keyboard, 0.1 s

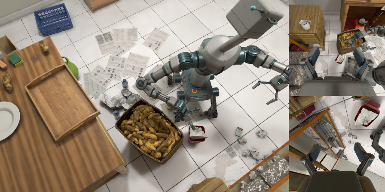R 344 1485 440, 52 75 -41, -12 54 83, 96. L 612 1010 458, -72 56 -41, -50 0 87, 96. Base. Camera 2075, -1 91 42, 100 1 0

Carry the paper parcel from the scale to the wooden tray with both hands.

R> d4 f4 w6 i2 e2 l2
